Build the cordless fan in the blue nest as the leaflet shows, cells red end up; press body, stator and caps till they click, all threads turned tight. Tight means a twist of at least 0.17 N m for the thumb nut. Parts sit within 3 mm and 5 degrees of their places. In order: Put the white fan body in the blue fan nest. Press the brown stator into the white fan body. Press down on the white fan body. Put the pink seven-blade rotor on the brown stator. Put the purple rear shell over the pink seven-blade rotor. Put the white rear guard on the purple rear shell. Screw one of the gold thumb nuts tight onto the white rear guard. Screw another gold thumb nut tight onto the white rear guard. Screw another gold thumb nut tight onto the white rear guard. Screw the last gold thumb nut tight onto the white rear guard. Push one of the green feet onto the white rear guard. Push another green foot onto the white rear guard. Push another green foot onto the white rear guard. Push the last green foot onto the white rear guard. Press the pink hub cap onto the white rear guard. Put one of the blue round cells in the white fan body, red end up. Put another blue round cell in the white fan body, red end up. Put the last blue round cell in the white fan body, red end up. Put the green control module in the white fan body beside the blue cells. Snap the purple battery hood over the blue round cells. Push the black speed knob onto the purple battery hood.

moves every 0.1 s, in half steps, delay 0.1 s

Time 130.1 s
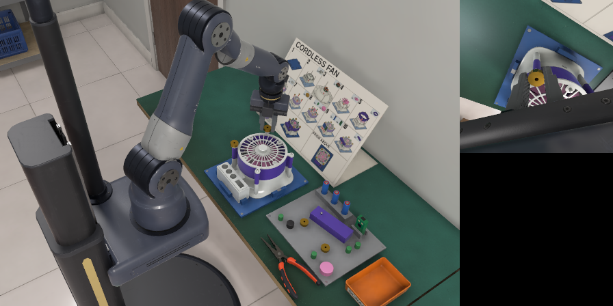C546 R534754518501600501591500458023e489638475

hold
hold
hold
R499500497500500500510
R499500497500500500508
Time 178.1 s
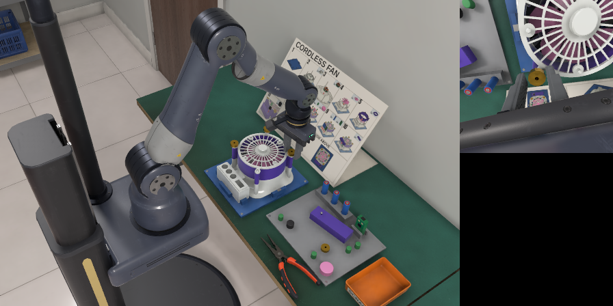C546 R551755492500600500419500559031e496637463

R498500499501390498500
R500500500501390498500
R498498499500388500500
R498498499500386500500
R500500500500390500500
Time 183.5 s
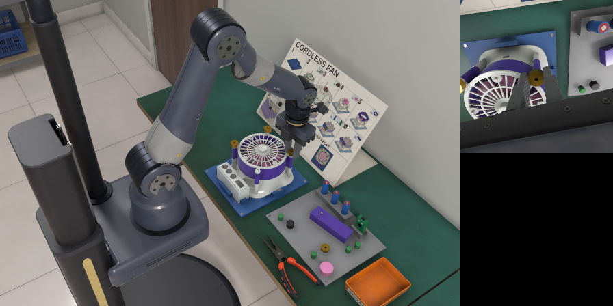C546 R550755492501600500567500426022e496637463

hold
hold
R500500500500498500500
R500500500500464500500
R499500497500420500500
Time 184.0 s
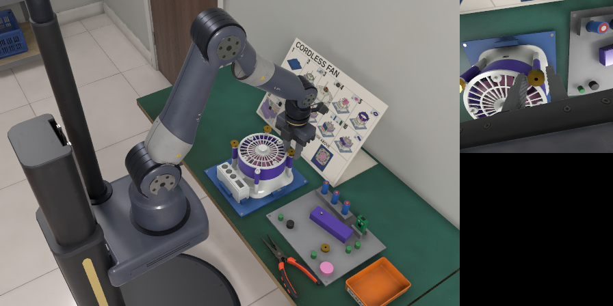C546 R551755492501600500575500434031e496637463

R499498497500396500500
R499498497500388500500
R498498499500388500500
R498500499500388500500
R500500500500388500500
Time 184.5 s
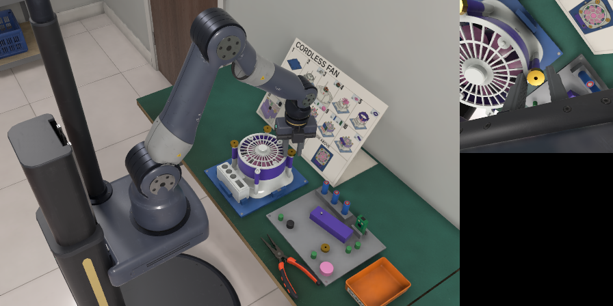C546 R550755492501600500595499530031e496637463

R501500498502390501500
R499498497502388501500
R498498499500388500500
R498498499501388498500
R500500500501390498500
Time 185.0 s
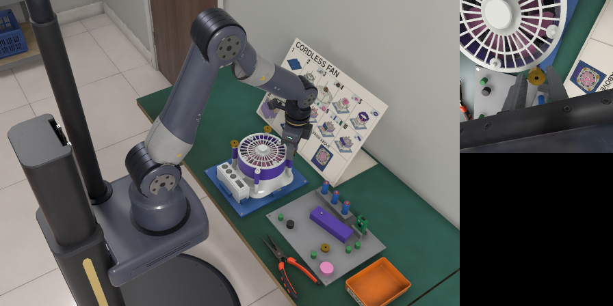C546 R550755492501600500520500598031e496637463

R501500498500390500500
R498500499500388500500
R498498499500388500500
R498498499500388500500
R501498498500388500500
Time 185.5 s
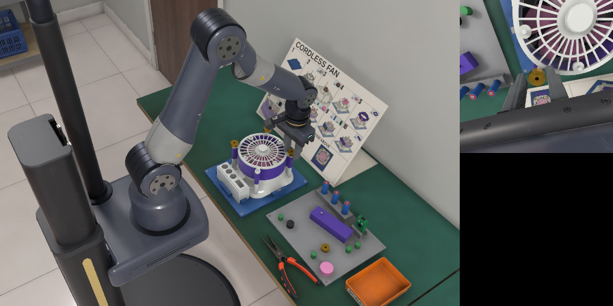C546 R550755492500600500425500566031e496637463

R501500498500388500500
R498500499501388498500
R498500499501390498500
R498498499500388500500
R498498499500388500500
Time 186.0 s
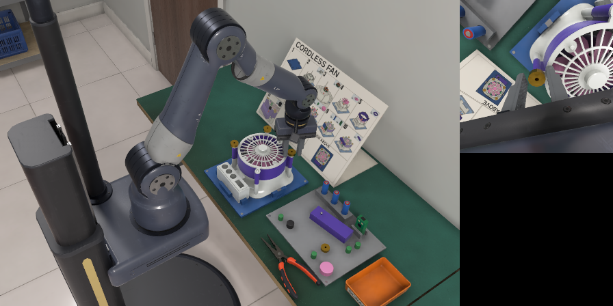C546 R550755492500600500405501467031e496637463

R500498500500388500500
R501500498501388498500
R499500497501386498500
R498498499500390500469
R498498499500424500500
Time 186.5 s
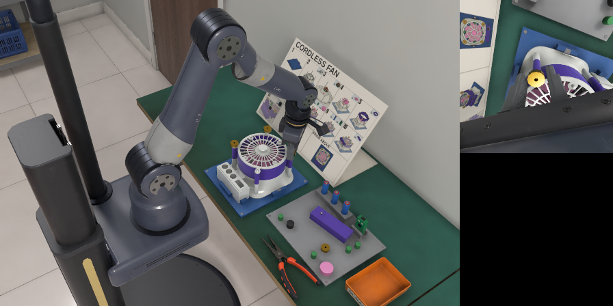C546 R550755492500600500482500402029e496637463

R500500500500466500500
R499500497
R499500497500502500500
R499500497500534500500
R499500497500580500500
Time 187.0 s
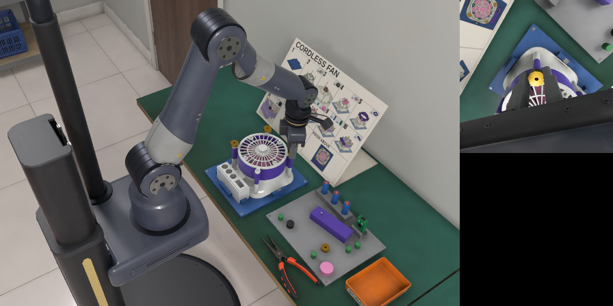C546 R550755492500600500487500401022e496637463

R499500497500606500500
R499500497500610500500
R499500497500612500500
R499500497500612500500
R501500498500612500500
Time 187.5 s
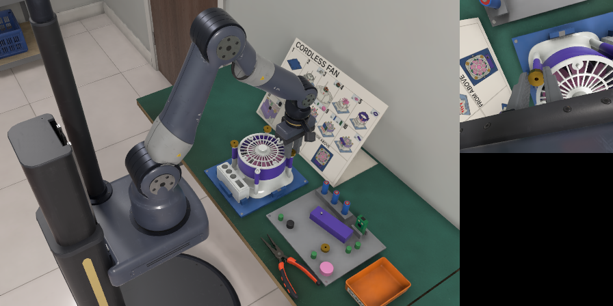C546 R550755492501600500408501461022e496637463

R501500498500610500500
R501500498500612500500
R501500498499614502500
R501500498499612502500
R501500498500612500500
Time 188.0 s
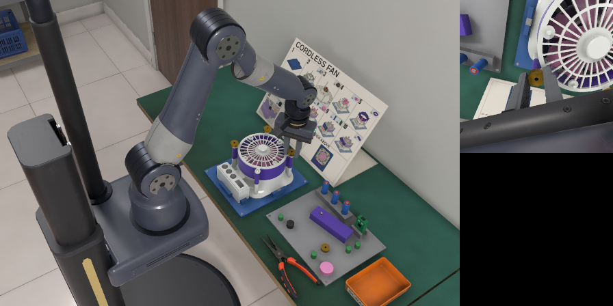C546 R550755492501600500420500560022e496637463

R501500498500612500500
R501500498500612500500
R501500498500612500500
R502500497500612500500
R502500497500612500500
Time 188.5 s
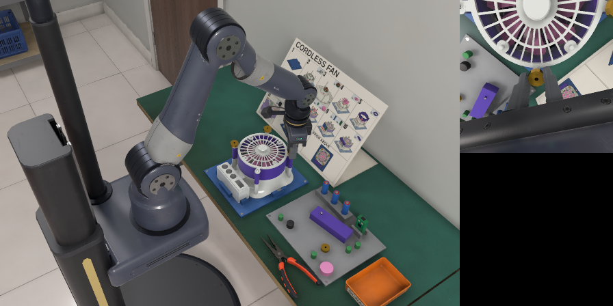C546 R550755492501600500513500599022e496637463

R502500497500612500500
R502500497500612500500
R502500497500612500500
R502500497500612500500
R502500497500612500500
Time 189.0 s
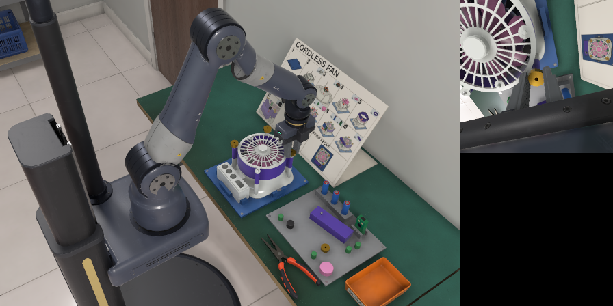C546 R550755492501600500593499537022e496637463

R501500496500612500500
R501500496500612500500
R501500496499612502500
R501500496499612502500
R501500496500578500500
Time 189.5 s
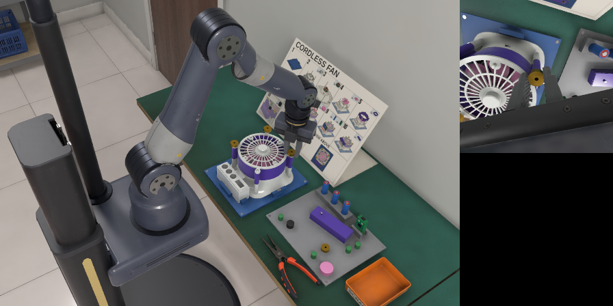C546 R550755492501600500578500438022e496637463

R500500496500534500500
hold
hold
R499498497500500500500
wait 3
R499498497500500500500
hold
hold
